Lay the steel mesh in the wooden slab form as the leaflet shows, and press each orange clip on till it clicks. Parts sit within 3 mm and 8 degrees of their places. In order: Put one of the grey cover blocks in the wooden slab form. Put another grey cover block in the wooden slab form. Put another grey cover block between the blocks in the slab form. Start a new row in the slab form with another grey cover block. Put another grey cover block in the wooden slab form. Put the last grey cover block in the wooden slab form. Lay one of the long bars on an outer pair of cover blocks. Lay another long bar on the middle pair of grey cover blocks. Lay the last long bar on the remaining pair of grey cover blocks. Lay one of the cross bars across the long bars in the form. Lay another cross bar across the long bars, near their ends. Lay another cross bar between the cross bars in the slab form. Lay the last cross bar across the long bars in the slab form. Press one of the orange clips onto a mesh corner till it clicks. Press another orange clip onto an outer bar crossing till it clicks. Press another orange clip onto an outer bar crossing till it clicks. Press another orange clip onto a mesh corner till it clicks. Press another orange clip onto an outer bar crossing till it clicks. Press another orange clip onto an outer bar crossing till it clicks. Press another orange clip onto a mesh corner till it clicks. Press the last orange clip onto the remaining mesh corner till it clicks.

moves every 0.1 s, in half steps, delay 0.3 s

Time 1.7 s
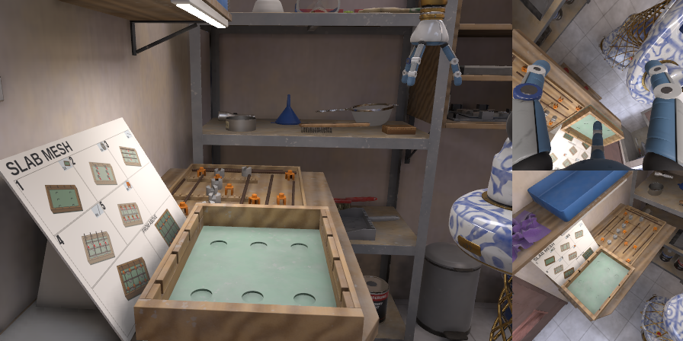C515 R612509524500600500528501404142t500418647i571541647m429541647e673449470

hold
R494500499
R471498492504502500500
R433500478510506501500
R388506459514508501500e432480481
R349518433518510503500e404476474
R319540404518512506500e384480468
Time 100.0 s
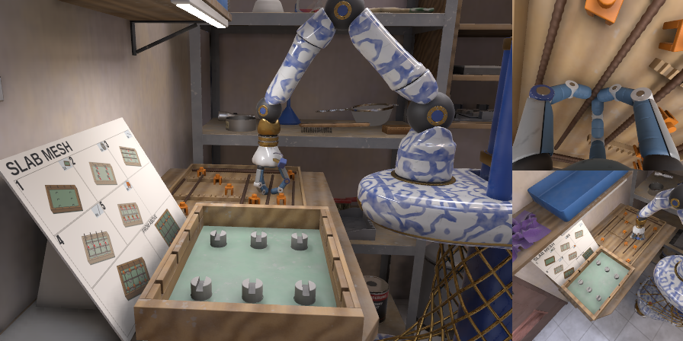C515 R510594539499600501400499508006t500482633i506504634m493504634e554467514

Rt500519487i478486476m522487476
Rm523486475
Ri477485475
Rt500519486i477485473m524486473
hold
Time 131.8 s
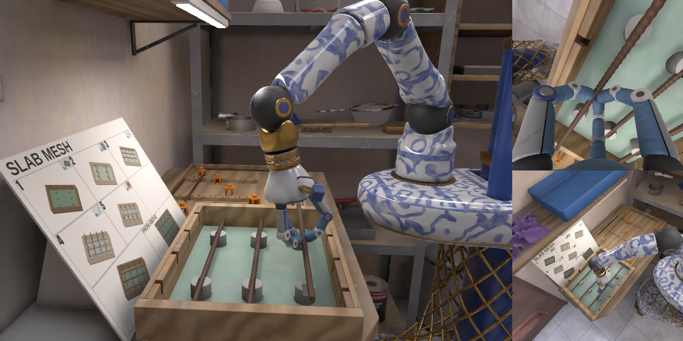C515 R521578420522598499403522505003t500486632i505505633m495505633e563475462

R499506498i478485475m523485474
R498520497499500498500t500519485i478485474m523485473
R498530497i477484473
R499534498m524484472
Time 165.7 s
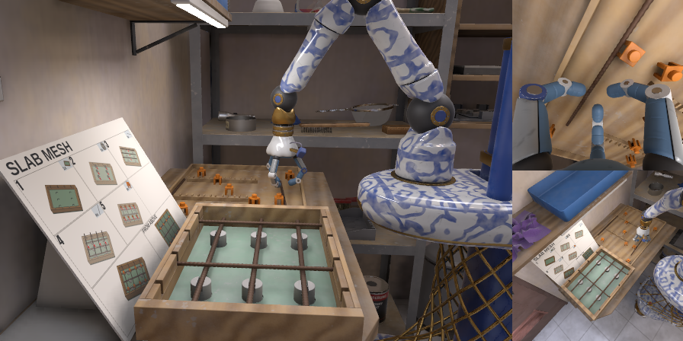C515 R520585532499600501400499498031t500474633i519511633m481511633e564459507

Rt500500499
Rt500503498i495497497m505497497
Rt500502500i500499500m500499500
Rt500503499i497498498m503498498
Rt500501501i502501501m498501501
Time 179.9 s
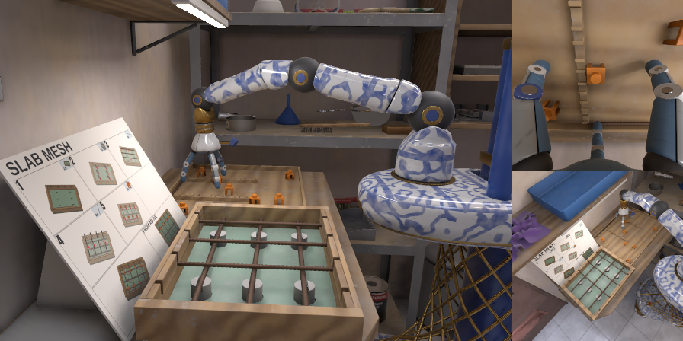C515 R463589561504600501446503416142t500418647i571541647m429541647e534506531

R498500489
R499500503
R501500506
hold
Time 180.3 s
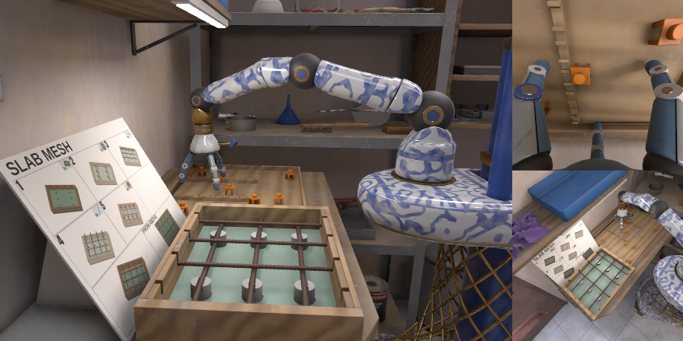C515 R463589556504600501446503416142t500418647i571541647m429541647e534504529

R501498502502500499500
hold
R500500500
R500498500
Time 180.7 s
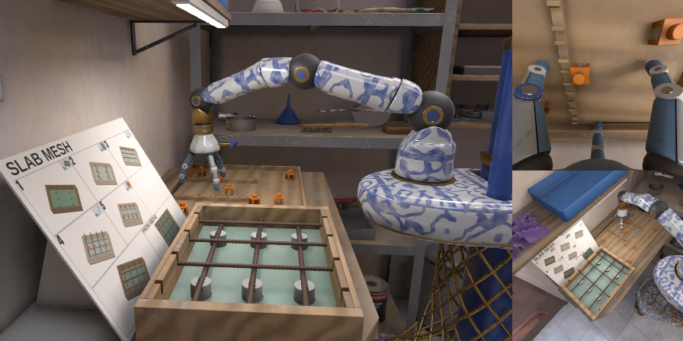C515 R463589557504600501446503416142t500418647i571541647m429541647e534505529

R499490503
R501480509
R502480518
R502482527
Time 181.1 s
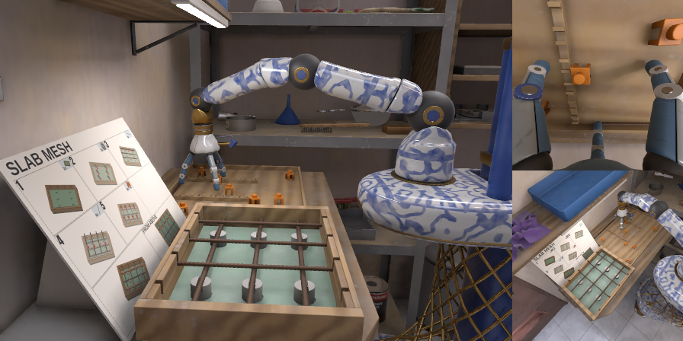C515 R463589557505600502446504416142t500418647i571541647m429541647e534505529

R504488533498500501500
R504494533
R503498524
hold
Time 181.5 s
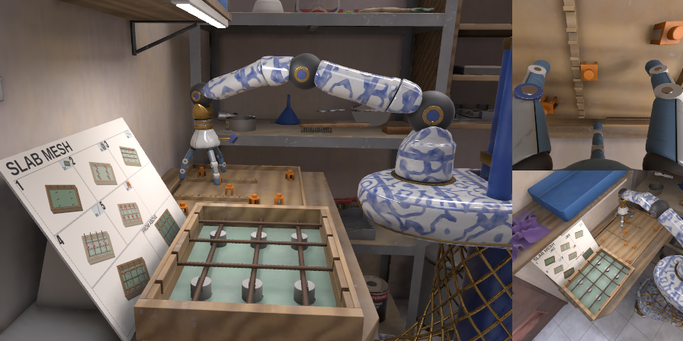C515 R463585561505600502446504416142t500418647i571541647m429541647e534505532

hold
hold
R499502494
R499506487
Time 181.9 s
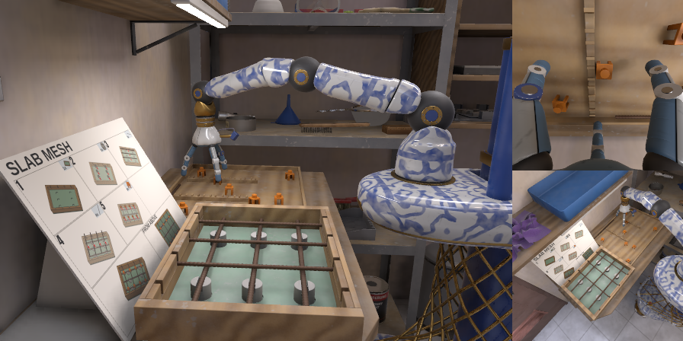C515 R463585565504600501446503416142t500418647i571541647m429541647e534507534

R500508484
R500506484
R500506484
R500508484
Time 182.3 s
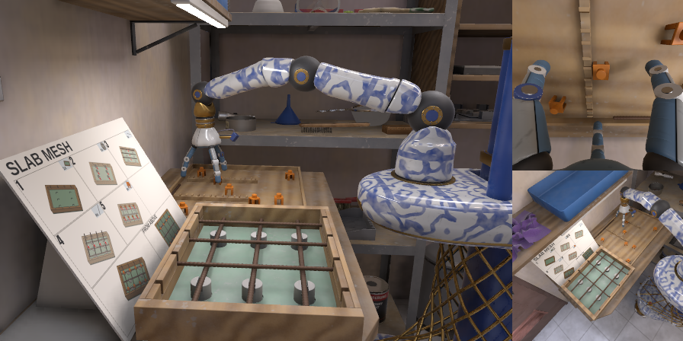C515 R463586563504600501446503416142t500418647i571541647m429541647e534506533

R500508484
R500508484
R501506483502500499500
R500506484e494500483
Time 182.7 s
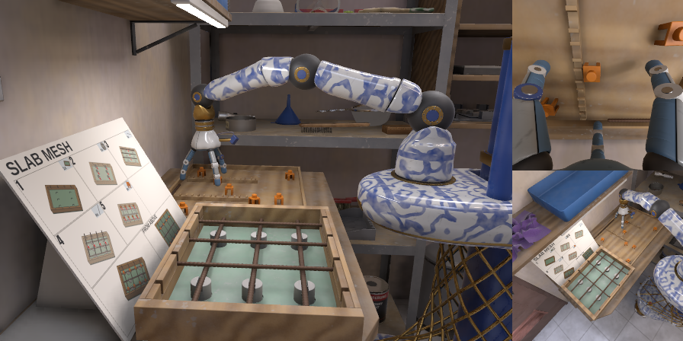C515 R463587560504600501446503416142t500418647i571541647m429541647e534505531

R498504485
R500502488
R501498490
R501498490
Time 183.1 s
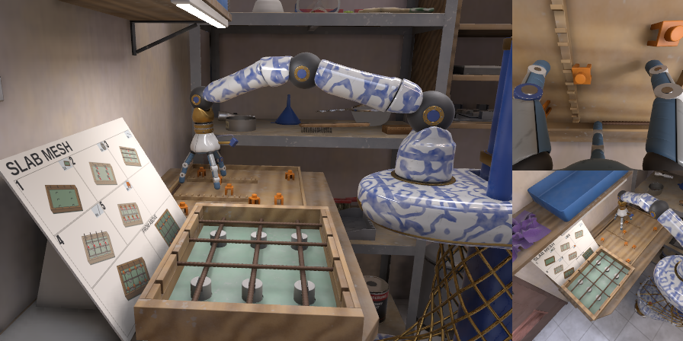C515 R463589557505600502446504416142t500418647i571541647m429541647e533504528

R498500489
R499500491
R500498493
R501494494
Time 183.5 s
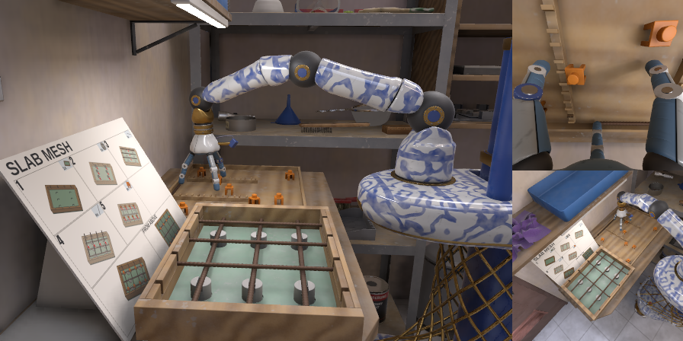C515 R463588555504600502445504416142t500418647i571541647m428539647e533503527

R500492496m502504500
R500490496m503505500
R500490496
R501488497m503506499
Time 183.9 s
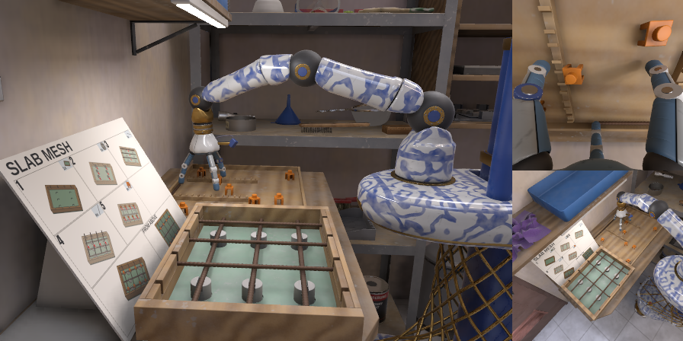C515 R463588554505600502445504416142t500418647i571541647m427538647e534502526

R499486498
R498484497m502506499
R500484496
R501484494
